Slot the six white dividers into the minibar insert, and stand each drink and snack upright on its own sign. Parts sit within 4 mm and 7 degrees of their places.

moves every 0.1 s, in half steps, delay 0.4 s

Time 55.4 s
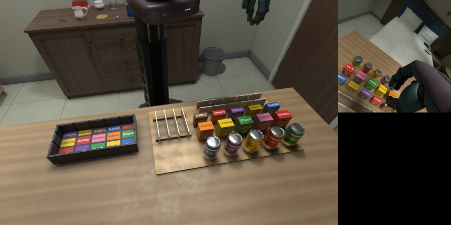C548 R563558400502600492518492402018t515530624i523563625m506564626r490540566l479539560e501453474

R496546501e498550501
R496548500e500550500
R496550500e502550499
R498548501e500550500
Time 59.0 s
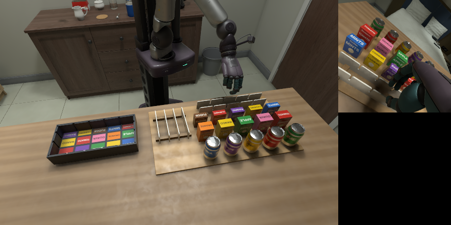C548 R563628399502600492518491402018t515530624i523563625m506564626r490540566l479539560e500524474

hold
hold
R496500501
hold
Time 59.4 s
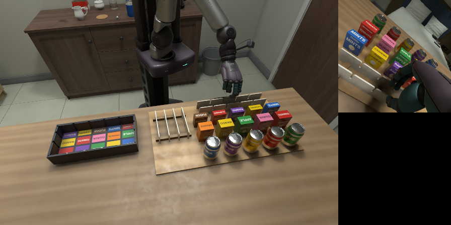C548 R563633399501600492517492402018t515530624i523563625m506564626r490540566l479539560e504525472

R498502501t500505500i500496500m500495500
R498514501
R499530503497500499500t500505500i500495500m500494500
R499534503t500505500i500495500m500494500
R499530503t500504500i500495500m500494500
R498518501t500505500i500495500m500494500
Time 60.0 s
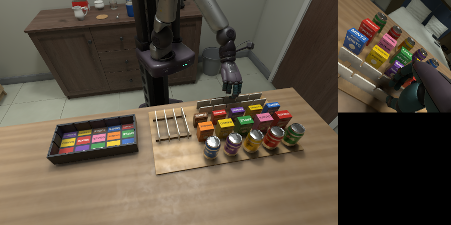C548 R563634399501600492517492402016t515531624i523562625m506563626r490540566l479539560e505525471

Rt500505500i500495500
Rt500503498i500499499m500498498
Rt501508497i499498498m500497497r500500498l500500498
Rt501509496i499498498m500496497r500500497l501500497
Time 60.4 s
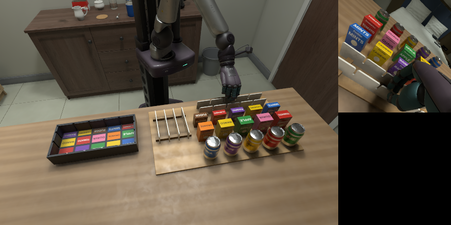C548 R564639399502600491517491402003t515538625i523556625m506555626r490540566l479539560e508526470

Ri499497499r500500497
Rr500500497l501501497
Rm499495498r500500497
Rr500500497l500500498
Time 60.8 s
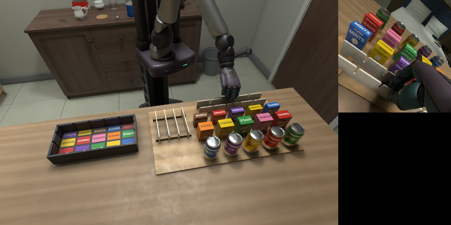C548 R564640399502600491517491402000t515539624i524554625m506554625r490540566l478539559e509527469

Rr500500497l500500498
hold
Rt501508498r500501497l500501498
hold
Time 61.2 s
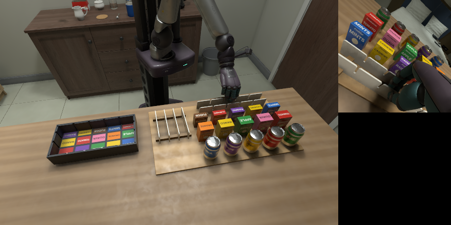C548 R564641399502600491517491402000t515539624i523554625m506554625r490540562l479540555e510527469

R498498501
Rr499501499l500501498
hold
R498488501
R498472501r500502499
R491446499
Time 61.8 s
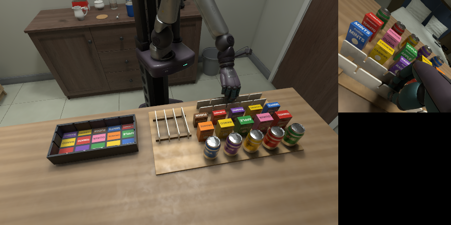C548 R564640399502600491517490402000t515539624i523554625m506554625r490541557l478541552e510527469

R477420496
R450410488
R413420477
R383446467
R364470462501500502500
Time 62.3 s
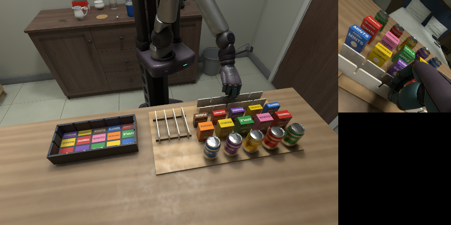C548 R564636399502600491517490402000t515539624i523554625m506554625r490543556l478542551e506526471

R359488459
R356496458
R361498459501498502500
R369498462
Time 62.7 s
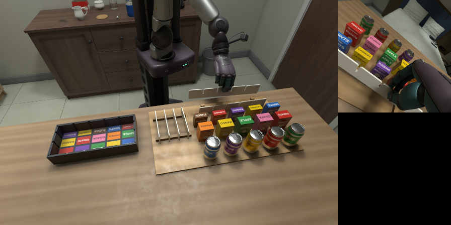C548 R551623395502600491517490402000t515539624i523554625m506553625r490543556l478542551e493523479

R376498464
R380498464500500504500
R383498465
R380498464
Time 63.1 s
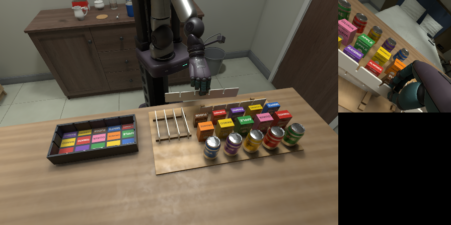C548 R526622388501600492517492402000t515539624i523554625m506553625r490543556l478542551e486522485

R376500464
R370500461501498502500
R365498459
R361498459
